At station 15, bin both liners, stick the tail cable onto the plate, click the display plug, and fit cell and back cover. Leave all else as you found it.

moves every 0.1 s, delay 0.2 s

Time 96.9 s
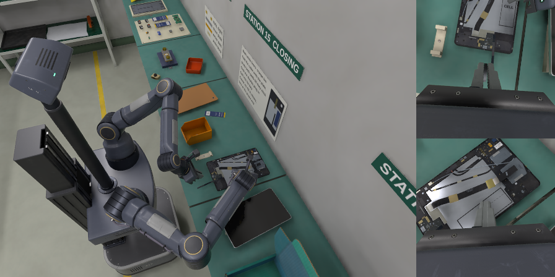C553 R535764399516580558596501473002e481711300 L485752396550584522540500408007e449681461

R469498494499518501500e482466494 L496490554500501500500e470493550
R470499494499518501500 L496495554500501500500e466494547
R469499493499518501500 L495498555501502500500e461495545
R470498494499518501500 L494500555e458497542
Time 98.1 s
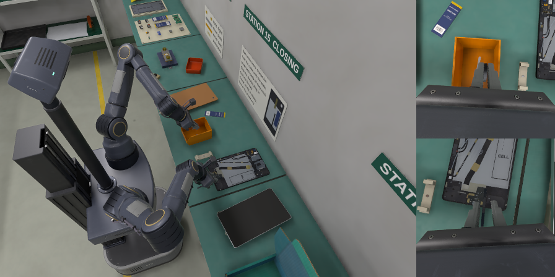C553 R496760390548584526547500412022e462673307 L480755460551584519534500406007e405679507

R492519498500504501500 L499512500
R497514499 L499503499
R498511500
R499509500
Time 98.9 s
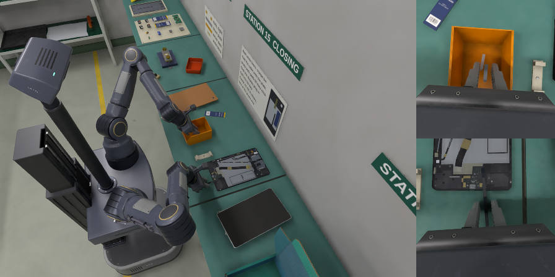C553 R493770389549584522541500409022e471679310 L480762461551584519534500406022e408683509

hold
hold
R500500499
hold
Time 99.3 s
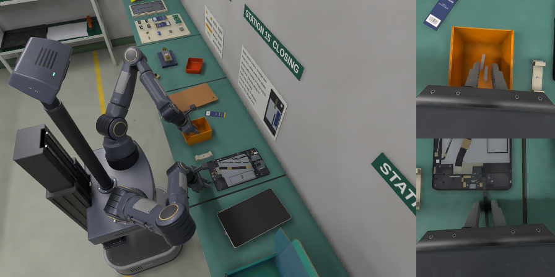C553 R492770389549584522541500409022e471679310 L480762461551584519534500406022e408683509

hold
R499499500
hold
hold
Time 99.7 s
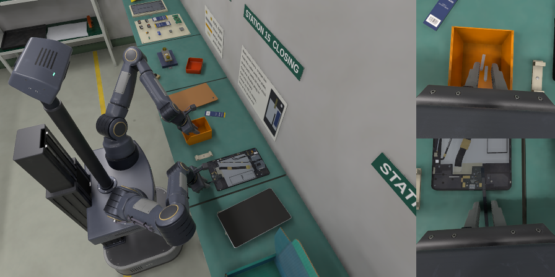C553 R493770389549584522541500409022e471679310 L480762461551584519534500406022e408683509

hold
hold
hold
hold
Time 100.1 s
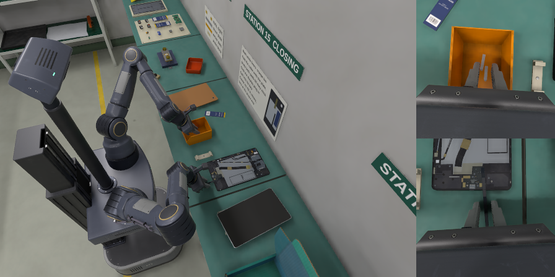C553 R493770389549584522541500409022e471679310 L480762461551584519534500406022e408683509

hold
hold
hold
hold
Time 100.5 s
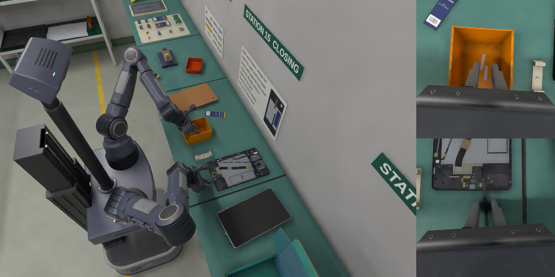C553 R493770389549584522541500409022e471679310 L480762461551584519534500406022e408683509

hold
hold
R499500500 L499490500500502499500
R500501500501500499485 L499479499500504499478
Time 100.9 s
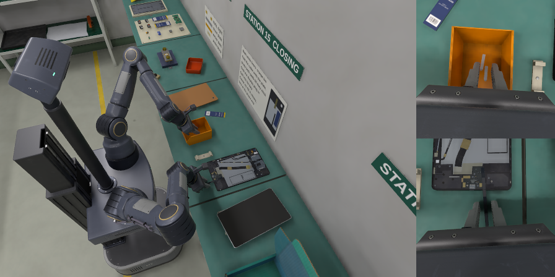C553 R493770389549584522541500409022e471679310 L480762461551584519534500406022e408683509

L500467496500508498500
L502462492499511497500e475487498
R499497500 L505471483499514497500e487496502
R500494500500500499500 L507485474499516496500e503505503
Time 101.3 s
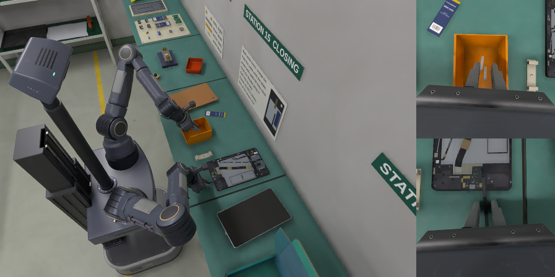C553 R493770389550584523541500409006e471679310 L481749459555583512524499403000e398677507

R501492500501500498500 L509494469498517496500
R501491501501500497500 L509498468498517496500
R501490501501500497500 L508500468499517496500
R502490501501500497500 L508500468499518496500
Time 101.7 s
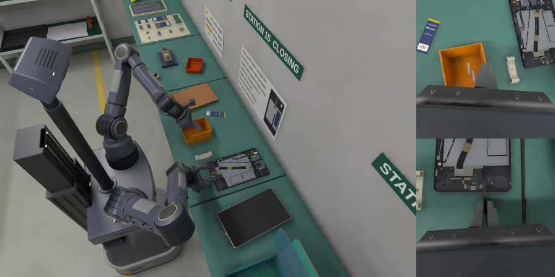C553 R493768389551583523541501409006e469677310 L484745449560580499502496400000e402680509

R502490501501500497500 L508501469498517496500e519518504
R503490501501500497500 L508503468498517496500e521520504
R503491501501500497500 L507507469499518495500e522521503
R503491501501500497500 L507511471499518496500e522522503
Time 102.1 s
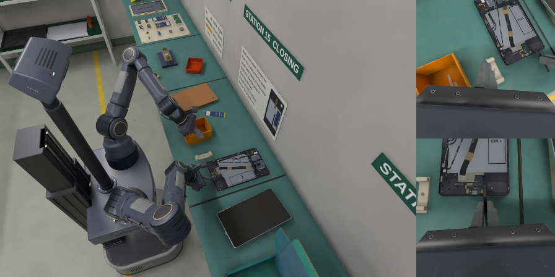C553 R494764390555580524541500409006e466675309 L488746435562576481477495403000e410686510

R504491502501500497500 L506514473498517496500e521524502
R505491502501500497500 L506517473498517496500e521526502
R505492502501500497500 L506518473498517496500e521527500
R505492502501500497500 L506518474498517496500e520527499
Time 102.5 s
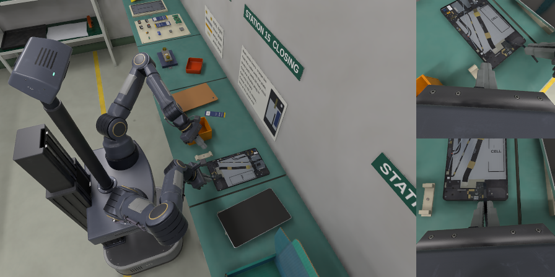C553 R496760391558577526541500409006e465673309 L491751423559572464452496412000e419696511

R506493502501500497500 L506518475499517496500e520527498
R506493502501500498500 L505518474499517495500
R504495502501500498500 L505518475498516496500
R503496501 L505516476499515496500
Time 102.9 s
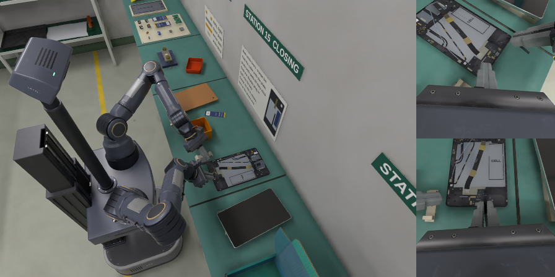C553 R499757392561574527541500409006e464673309 L494759412552568448431498428000e428708510

R501498501 L506512477499511497500
L506507478499507499500
R499499500 L507504479
L507502481500501500500e516506486
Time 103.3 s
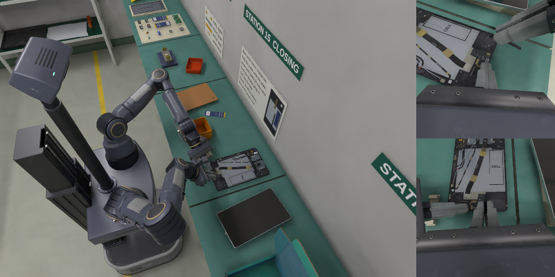C553 R500756392562573528541500409006e464673309 L497766402544565438418500442000e436715505

Re502504498 L506501483e514506487
L505500486
L503500492
hold
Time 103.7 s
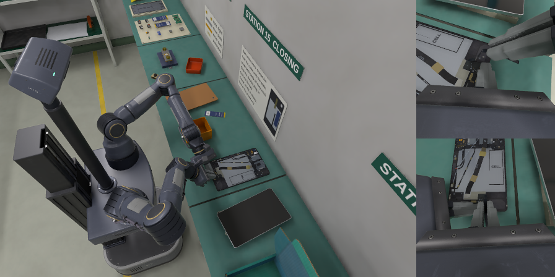C553 R500756392562573528541500409006e464673309 L500767393543565437417500444000e442717500

hold
L499499500
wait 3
R499500499
hold
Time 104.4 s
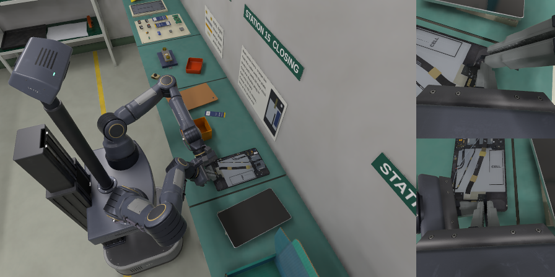C553 R500756392562573528541500409006e464673309 L501767392543565437417500444000e443717499

hold
hold
R499499500500500500512
hold
hold
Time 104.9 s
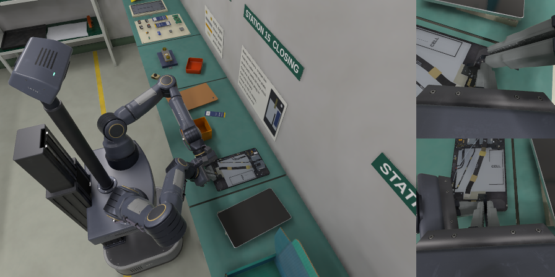C553 R500756392562573528541500409006e464673308 L501767392543565437417500444000e443717499

hold
hold
hold
R500495497
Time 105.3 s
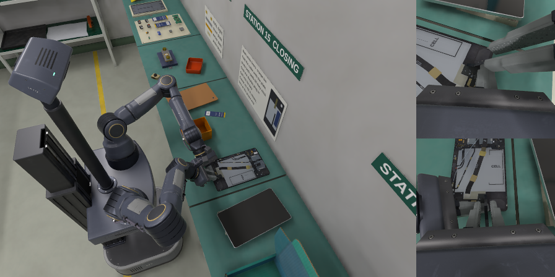C553 R500756392562573528541500409018e464673308 L501767392543565437417500444000e443717499

R502488491
R508484480
R515485467
R518488457500499500500 L504499501501499500500
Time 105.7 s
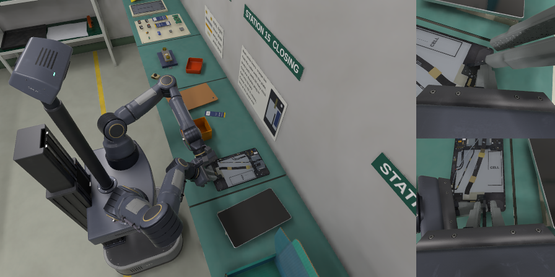C553 R502752388562574528541500409018e455668305 L501767392543565437417500444000e443717499

R516491451499496501500e441474499 L512498503503497501500
R511493454499494502500e452481503 L517497505504496502500
R506495463499493503500e471500487 L517497506503495502500
R503496467498493503500e484521464 L516498505503495502500
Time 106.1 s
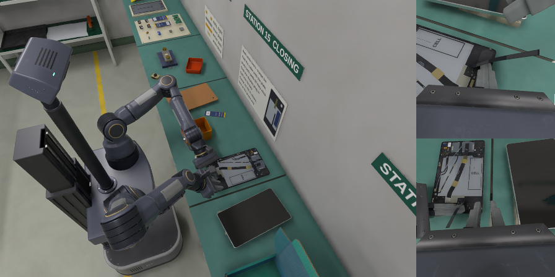C553 R508749371560575529544500410018e432658304 L505767393544567440419500442000e444715497

R500497470498493502500 L516500505504495503500
R499497475499494502500 L517501505505495504500
R499498484499496501500 L517503507506495504500
R499499494 L515503507505496504500
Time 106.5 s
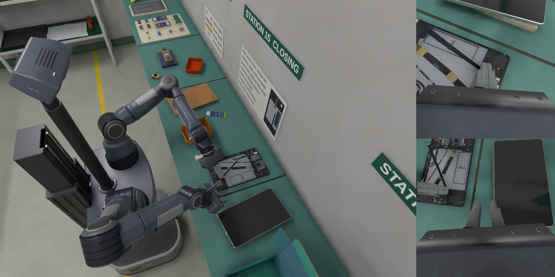C553 R510747357554577534553500415018e426670287 L512767395545572447423500436000e447712493

L514503508504496503500
L513502507503496503500
L509502505
L504503503501499500500
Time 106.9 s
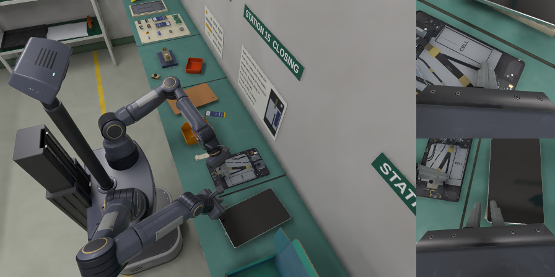C553 R510747355553578534555500416018e425672285 L519768398544578455427501431000e450711488

L500505502
L498505501
L498506501
hold
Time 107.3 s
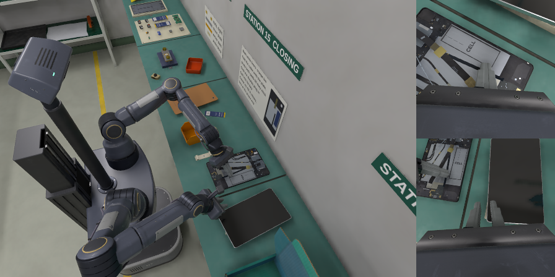C553 R510747354553578534555500416018e425672285 L521769399544578456428501430000e450712488

L498502501
L499495501
R499499500 L505491503501499501500
L516491507500496501500
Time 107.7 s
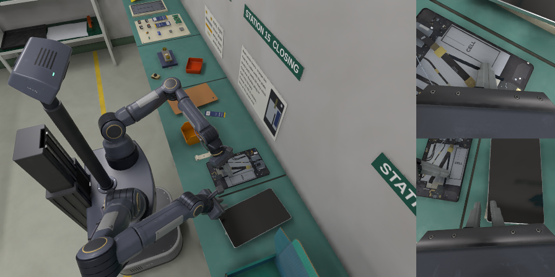C553 R510747354553578534555500416018e426672285 L521769399544579456428501430000e450711488

L525495512500494501500e505506494
L530498514501494500500
L527500513501494500500
L520501510500495500500
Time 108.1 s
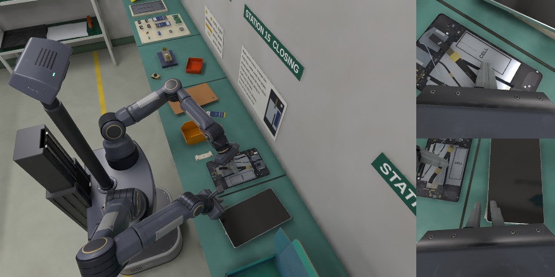C553 R510747354553578534555500416018e425672285 L531767403546579460434500425000e452713485

L512503507500497500500
L504505503
L500507501
L498507501
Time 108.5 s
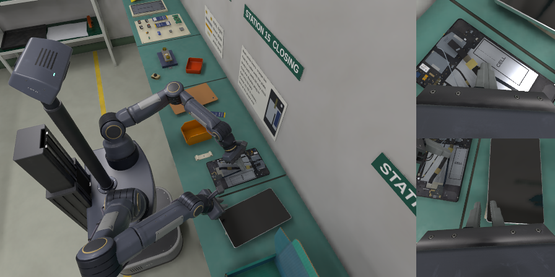C553 R510747354553578534555500416018e425672285 L537769406547580462437500422000e454714483

L498505501
hold
L498505501
hold
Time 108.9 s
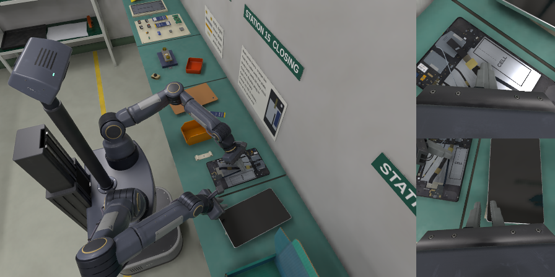C553 R510747354553578534555500416018e425672285 L537769406548579462437501422000e454715484

hold
hold
hold
R500499501
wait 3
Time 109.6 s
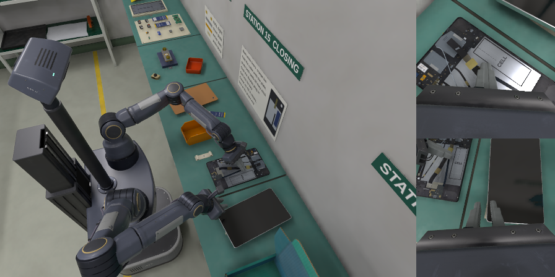C553 R510747354553578534555500416018e426672285 L537769406548579462437501422000e454715484

L498498501501500501516
L501491500500499501500
L511484503498497502500
L522482508495495503500
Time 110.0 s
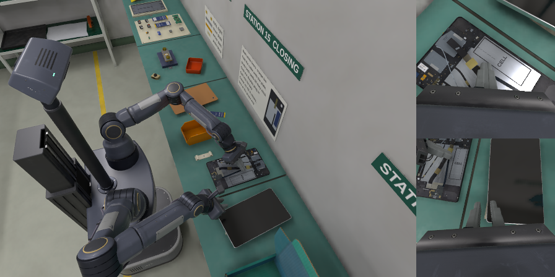C553 R510747355553578534555500416018e426672285 L537768406547580462438500422000e454714483

L532487512493494504500
L537493514492493504500
L534497513493493504500
L527499511494494503500
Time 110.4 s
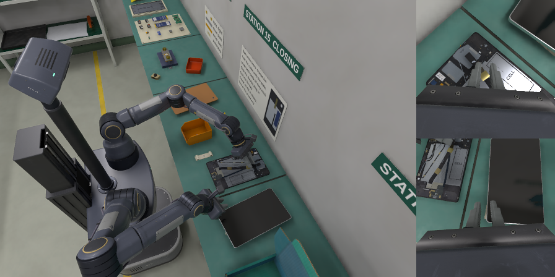C553 R510747355553578534555500416018e426672285 L552763412546578459446488417016e457717477

L515505506
L506511504499498500500
L500513501
L499511501
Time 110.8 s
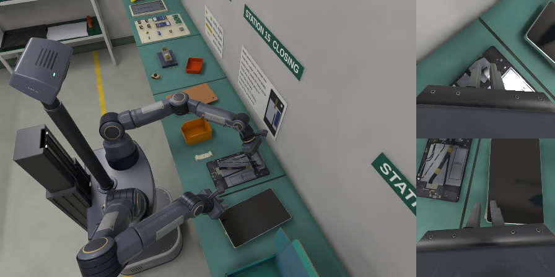C553 R510747354553578534555500416018e426672285 L558765414546578457450483415016e460722472

L498509501
L497509502500500499500
L496512502
L496515502502500501500
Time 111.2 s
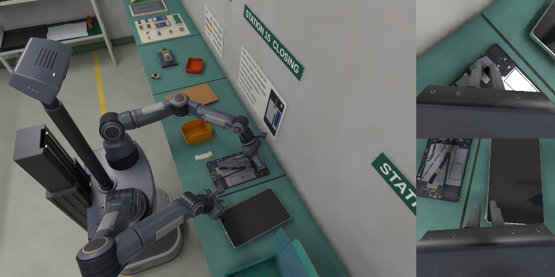C553 R510747354553578534555500416018e426672285 L558768414548576457450484415016e460723473

L495516502504500501500
L495516502505500500500
L496516502504500501500
L496516502504500503500
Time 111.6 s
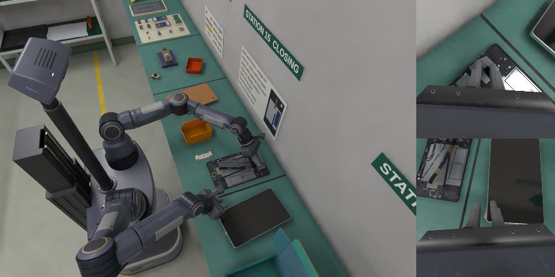C553 R510747354553578534555500416018e426672285 L558768414552576460449489414016e459723474

hold
L496516502503500503500
L496516502503500502500
L496516502503500502500
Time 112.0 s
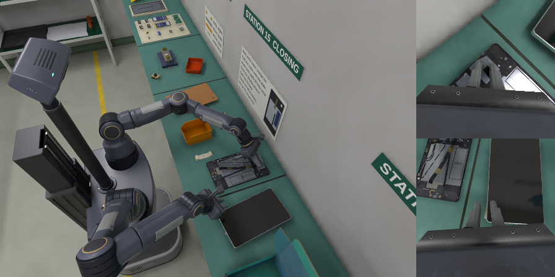C553 R510747354553578534555500416018e426672285 L558769414552576462449492414016e459722474

L496516502503500503500
L496516502503500503500
hold
hold
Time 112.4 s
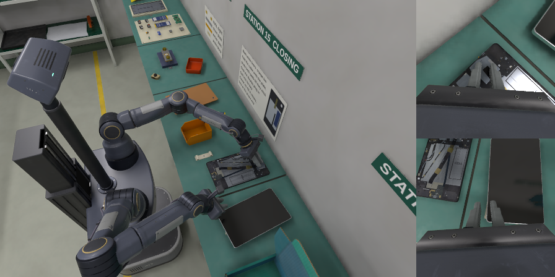C553 R510747354553578534555500416018e426672285 L558769414554576464449495414016e459721474

L497509501
L498502500
L498493500
L498482501501500502540
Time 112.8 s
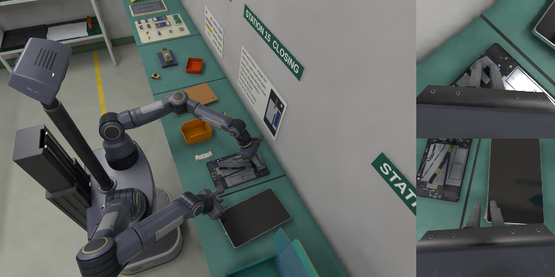C553 R510747355553578534555500416018e426672285 L558769414552577465449495414016e459720473

L493470509501499501500
L487467520500497501500
L480478535500495501500
L474492544501495501500
